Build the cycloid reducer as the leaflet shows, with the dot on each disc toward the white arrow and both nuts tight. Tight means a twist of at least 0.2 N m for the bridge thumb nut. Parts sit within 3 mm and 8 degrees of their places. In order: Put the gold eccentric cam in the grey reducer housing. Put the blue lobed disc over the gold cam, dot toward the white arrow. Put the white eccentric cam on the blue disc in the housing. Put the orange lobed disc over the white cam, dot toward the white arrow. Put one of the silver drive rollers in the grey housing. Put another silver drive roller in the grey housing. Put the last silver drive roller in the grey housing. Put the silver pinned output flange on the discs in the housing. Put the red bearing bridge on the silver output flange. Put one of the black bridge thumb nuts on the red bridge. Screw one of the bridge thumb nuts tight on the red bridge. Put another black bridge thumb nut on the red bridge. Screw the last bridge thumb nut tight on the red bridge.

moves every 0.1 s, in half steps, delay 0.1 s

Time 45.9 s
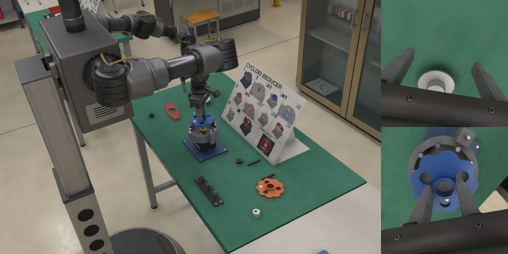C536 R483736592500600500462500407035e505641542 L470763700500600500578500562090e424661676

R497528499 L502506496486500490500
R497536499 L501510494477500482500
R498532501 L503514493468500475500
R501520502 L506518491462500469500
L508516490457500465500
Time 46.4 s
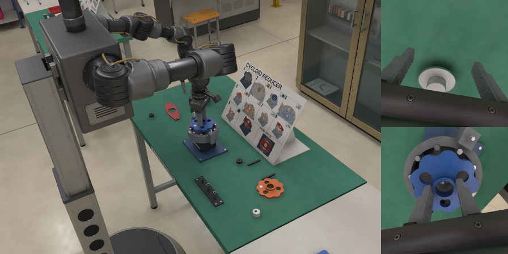C536 R482742592500600500462500407035e504645543 L471765699511598485578500562090e420664678

L506514491460498466500
R499498498 L508510495463498467500
L508510497472498475500
L500506493480502484500
L497502492489502493500
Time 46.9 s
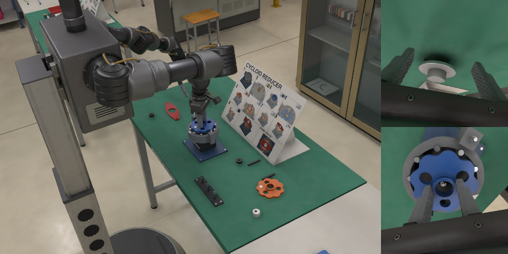C536 R483744592500600500462500407035e503646543 L473769697536582456578500563090e418678671

hold
hold
hold
hold
R500500500
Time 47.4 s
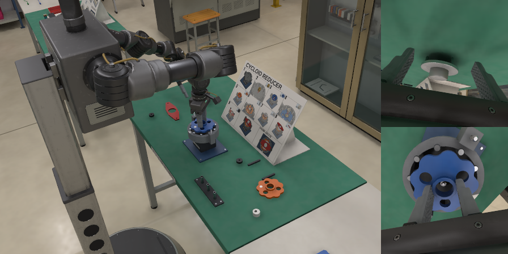C536 R483744592500600500462500407035e503646543 L473769696538579452578500562090e416682670

R503504498500498500500
R503508498
R503510498
R502510499
R500510500
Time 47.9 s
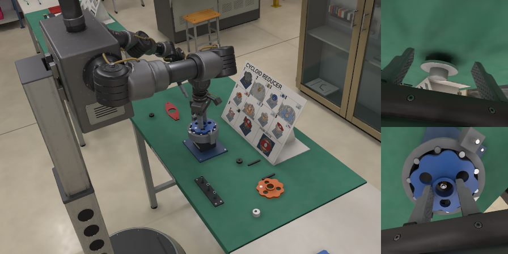C536 R483745592500600500463500407035e503647543 L473769696538579452578500562090e415682670

R499510498
R499512498
R501510497
hold
hold
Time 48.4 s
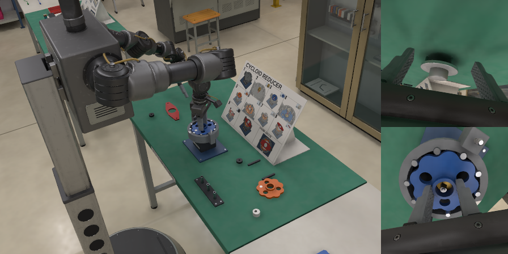C536 R483748592500600500463500407035e503649543 L473769696538579452578500562090e415682670

R501500497
R502500499
R503500501
R501500502
R498500501
hold
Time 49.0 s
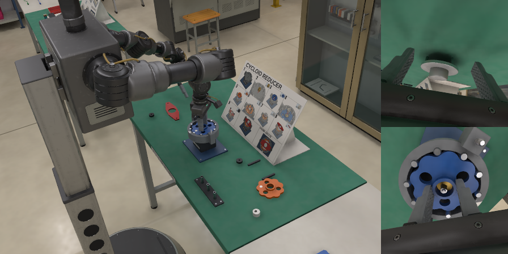C536 R483748592500600500463500407035e503650543 L473769696538579452578500562090e415682670

R499502498
R501504497
R501506497
R502508499
R502510499
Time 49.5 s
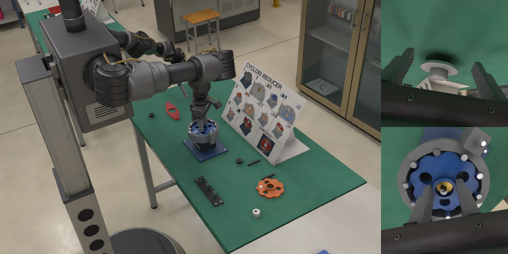C536 R483750592500600500463500407035e503650543 L473769696538579452578500562090e415682670

R500510500
R499510498
R499508498
hold
hold
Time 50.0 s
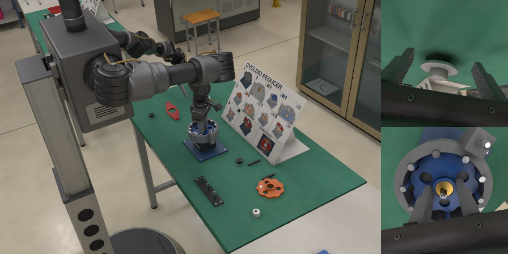C536 R483752592500600500463500407035e502652543 L473769696538579452578500562090e415682670

R500500500
hold
R500500500500500500515
R500500500500500500512
hold
hold
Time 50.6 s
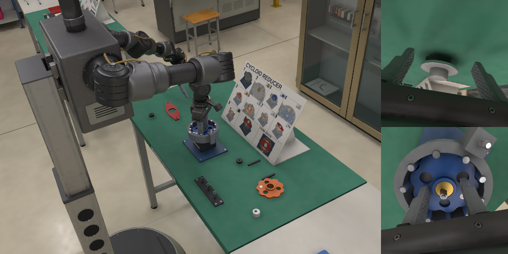C536 R483752592500600500463500407047e502652543 L473769696538579452578500562090e415682670

R500498500
R500482500
R501462497
R504438488
R512428471500500500503
R529440437e544448442
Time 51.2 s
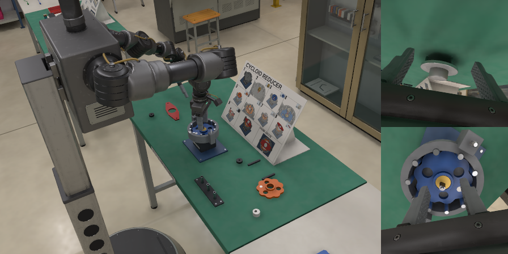C536 R483743591500600500463500407047e504648542 L473769696538579452578500562090e415682670

R543464402
R551490381500500500496
R555508376
R554522374
R551528378e527508381
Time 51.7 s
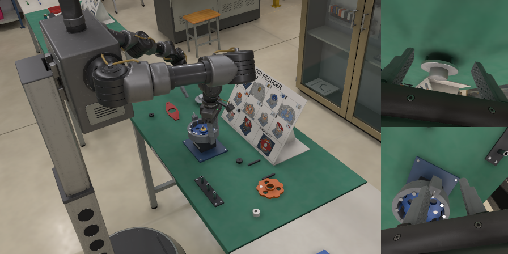C536 R495738565500600501463501407046e516640519 L473769696538579452578500562090e415682670

R550534379e517508383
R551536381 L500500500
R552540380
R551540381
R551540381
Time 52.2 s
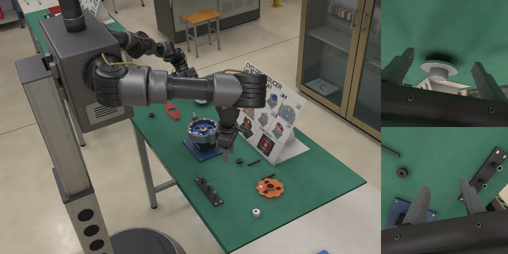C536 R508747535500600500463500407046e520643488 L473769696538579452578500562090e415682670

R551540381e482506396
R551540381
R552536383
R548536388
R543534400e470516429
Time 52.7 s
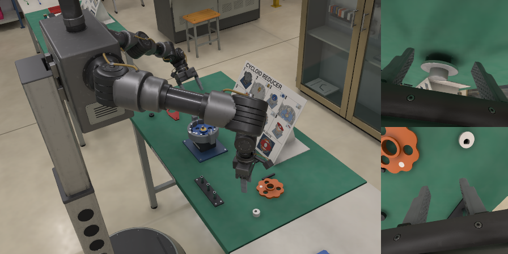C536 R522758502500600500463500407046e514646458 L473769696538579452578500562090e415682670

R535524424e475516449
R520516450
R511506476
R505502492
hold
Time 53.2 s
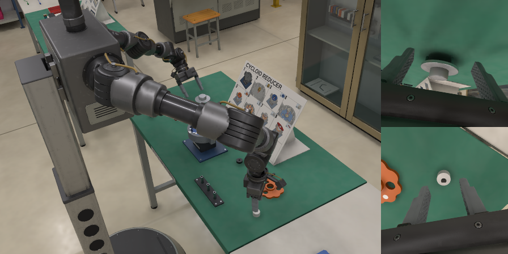C536 R527762490500600500463500407046e510648450 L473769696538579452578500562090e415682670

hold
hold
R497512502
R496526505
R496544505
R498554504
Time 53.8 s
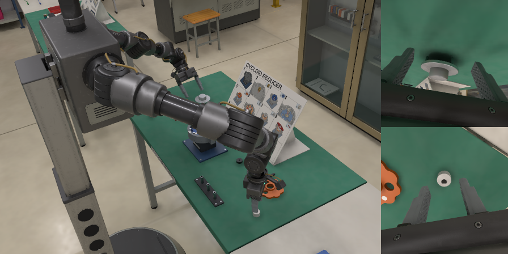C536 R527764490500600500463500407046e510650451 L473769696538579452578500562090e415682670

R498550501
R498538501
R498520501
R497506499500500500460
R500498500500500500460
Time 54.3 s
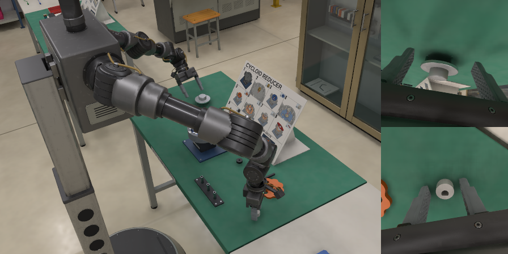C536 R527775491500600500463500407046e510657455 L473769696538579452578500562090e415682670

R500498500500500500460
R502500499500500500471
hold
hold
hold
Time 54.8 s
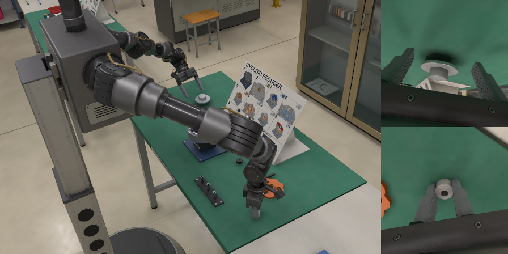C536 R527775491500600500463500407024e510657455 L473769696538579452578500562090e415682670

hold
R498482501
R497460502500498500500
R490438518500484500500
R476430541500466500500e515454505
R458434573500446500500e523458533
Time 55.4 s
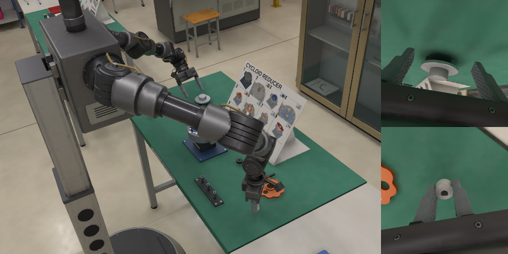C536 R525766493500600500470500405024e510653453 L473769696538579452578500562090e415682670

R443442597500432500500
R435452611498420501500
R434458617498414501500
R432460618500410500500e527480615
R431460616500406500500
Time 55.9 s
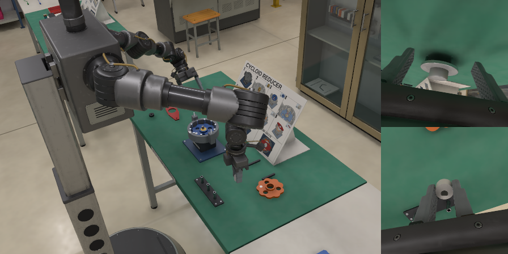C536 R511753519500600500534500406024e517645468 L473769696538579452578500562090e415682670

R433458615500404500500
R432460618500404500500
R434462617501404502500
R437462617499404503500e484468640
R442464622500406500500e473466642
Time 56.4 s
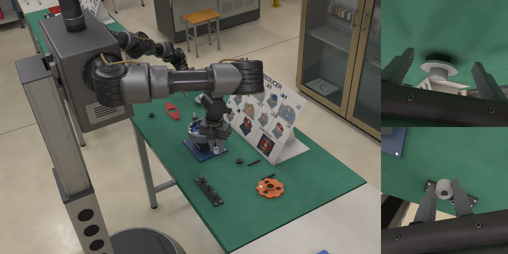C536 R494743548500600500593500464024e520640501 L473769696538579452578500562090e415682670

R448470624500410500500e462470635
R460480631500412500500e454478626
R474490632500418500500e447484616
R484506626503426501500
R491520610503438501500
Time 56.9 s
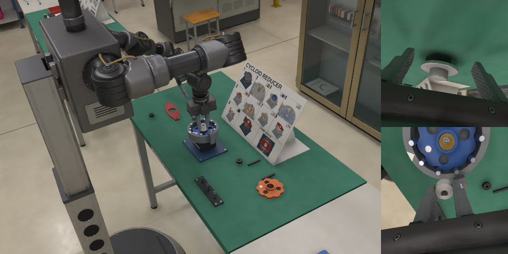C536 R483737581500600499592500539024e510633535 L473769696538579452578500562090e415682670

R495534571502458499500
R498538534502476499500
R500526507502490499500
R503510498
R501502497
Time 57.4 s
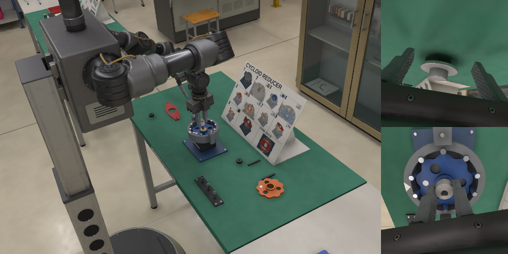C536 R482744594500600500578500563024e501638548 L473769696538579452578500562090e415682670

hold
hold
R500502500
R501506497
R501508497500498500500
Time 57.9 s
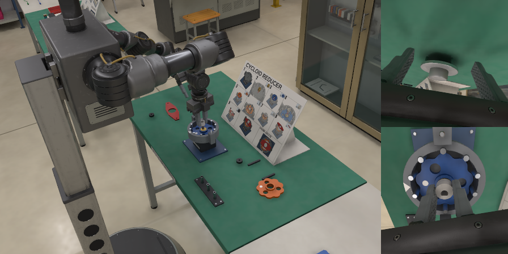C536 R482745594500600500578500562024e501638548 L473769696538579452578500562090e415682670

R501508497
R500508500
hold
R497502499
R499500498
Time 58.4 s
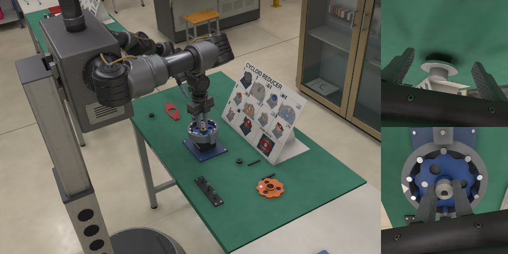C536 R482747593500600500578500563024e501640548 L473769696538579452578500562090e415682670

R501500497
hold
R502500499
R501500502
R501502502
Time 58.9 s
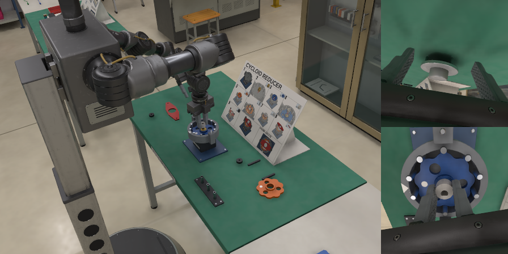C536 R483747593500600500578500563024e501640548 L473769696538579452578500562090e415682670

R498504501
R499506498
R499508498
R500510500e501518494
R500512500e501524494
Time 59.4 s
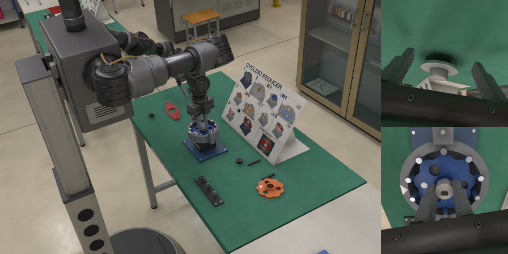C536 R482748593500600500578500563024e501641548 L473769696538579452578500562090e415682670

R500510500e501520494
hold
hold
R499500498500500500515
R499500498500500500511
hold
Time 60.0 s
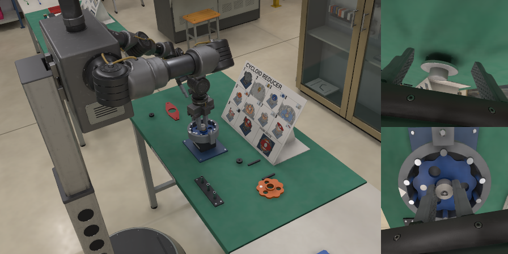C536 R482750593500600500578500563024e501644547 L473769696538579452578500562090e415682670

R500500500
R500498500
R500480500
R502460496500502500500
R514442484500510500500
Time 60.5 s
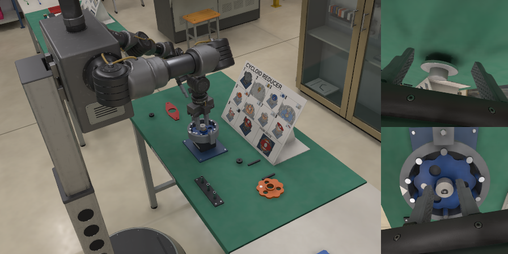C536 R482747593500600500578500563035e501643547 L473769696538579452578500562090e415682670

R532440464500522500521
R559458432498534501500
R580486405499544503500
R590512392501554502500
R594526390500558500500
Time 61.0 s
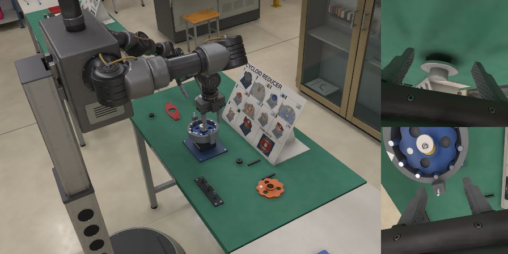C536 R495738578500600500592500540056e511635533 L473769696538579452578500562090e415682670

R591536393500560500500
R590540394500562500500
R589544393500562500500
R590546392499562498500
R591546393499558498500e505524417
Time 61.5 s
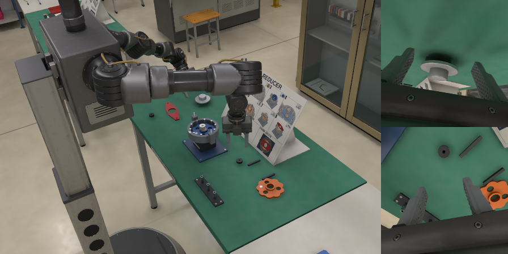C536 R518748551500600501599500487056e519642503 L473769696538579452578500562090e415682670

R590546394500556500500
R587542401500552500500
R578540406500544500500
R561528429499532498500
R540520451499520498500
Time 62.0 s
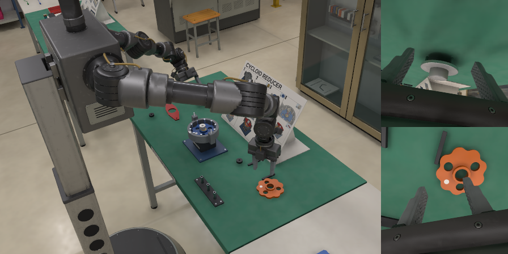C536 R540759526499600500584501445056e519649485 L473769696538579452578500562090e415682670

R519508478
hold
hold
hold
R500500500
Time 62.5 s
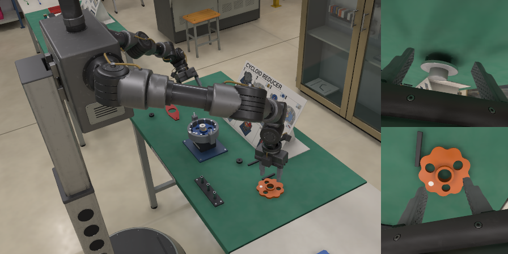C536 R544760521500600500580500441056e519651482 L473769696538579452578500562090e415682670

R500508500500502500500
R500520500
R498534501
R498550501
R499554498
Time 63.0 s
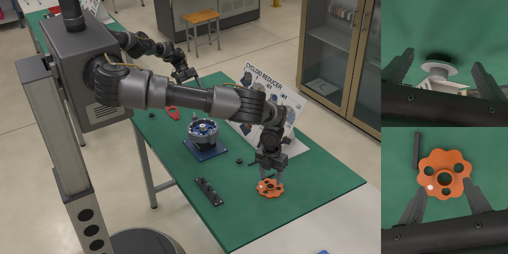C536 R544765522500600500580500440056e518653484 L473769696538579452578500562090e415682670

R499546498
R500528500
hold
R500502500502500499460
R499500498500500500460
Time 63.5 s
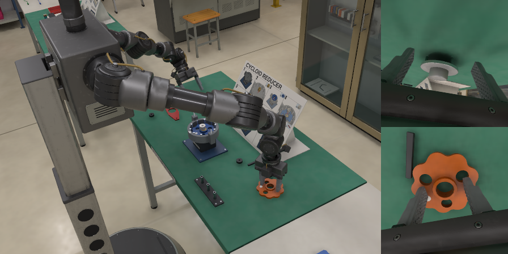C536 R544773522500600500580500440056e516660487 L473769696538579452578500562090e415682670

R499500498500500500460
R500500500500500500460
R500500500500500500464
hold
hold
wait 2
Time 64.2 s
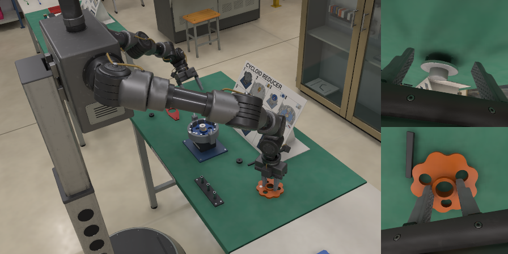C536 R544773522500600500580500440036e516660487 L473769696538579452578500562090e415682670

hold
R500480500
R497458502500498500500
R488432515500494500500
R470418535500488500500
R450412560500482500500e514436508
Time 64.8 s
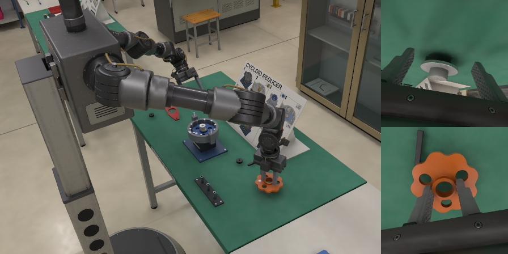C536 R542764523500600500582500442036e518655484 L473769696538579452578500562090e415682670

R434418579501478502500e512442530
R424424590501474502500
R422428594498472501500
R418432596498470501500
R417436594500470500500
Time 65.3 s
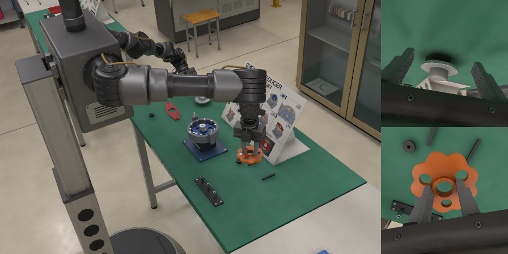C536 R525744544500600500592500461036e520641491 L473769696538579452578500562090e415682670

R417444597501470502500
R414454601500470500500
R411466603498472501500
R410476606500472500500e468486614
R410488606500472500500e459494615
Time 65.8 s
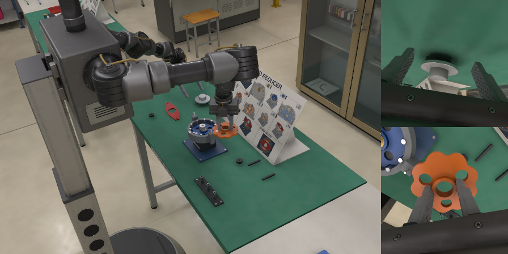C536 R503733569500600500599500485036e518635514 L473769696538579452578500562090e415682670

R409502604501474502500e452506615
R417524594501476502500
R431540578500480500500
R457548548502486499500
R484544520
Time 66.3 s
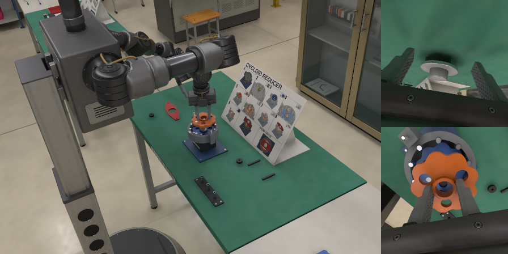C536 R483737592500600499600500506036e505638542 L473769696538579452578500562090e415682670

R498526501
hold
R501500497500498500500
hold
hold
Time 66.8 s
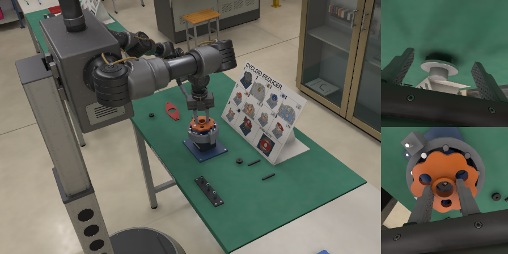C536 R482742593500600500600500509036e503643544 L473769696538579452578500562090e415682670

hold
R499500498
R499504498500502500500
R500508500
R500510500
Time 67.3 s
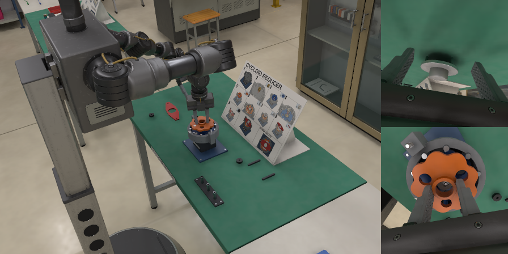C536 R482743593500600500600500508036e503643545 L473769696538579452578500562090e415682670

R500506500
R500502500
R500500500
R499502498
R501502497
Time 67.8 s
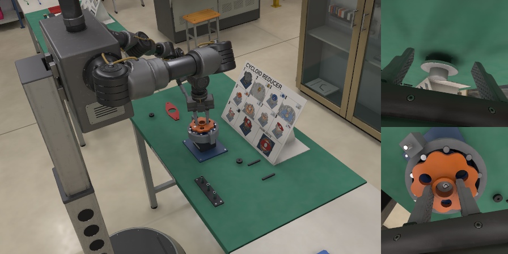C536 R482744593500600500600500508036e502644545 L473769696538579452578500562090e415682670

hold
R502502499
R503502501
R501504502
hold
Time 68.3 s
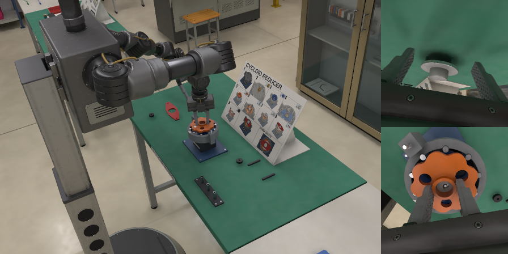C536 R482744593500600500600500508036e502644545 L473769696538579452578500562090e415682670

R499508498
R499506498
R499508498
R500508500
R500510500
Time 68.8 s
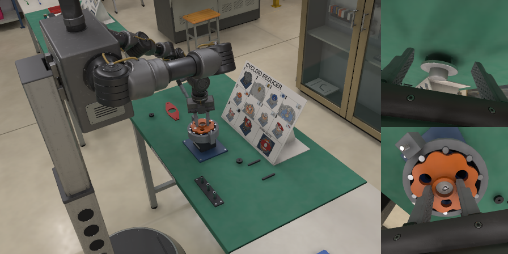C536 R482746593500600500600500508036e502645545 L473769696538579452578500562090e415682670

R498510501
R500508500
hold
R500500500
hold
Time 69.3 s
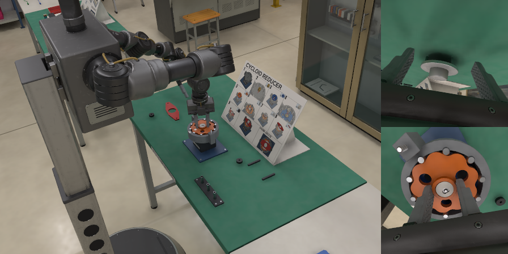C536 R482748593500600500600500508036e502647545 L473769696538579452578500562090e415682670

hold
R500500500500500500514
R500500500500500500511
hold
hold
R499492498
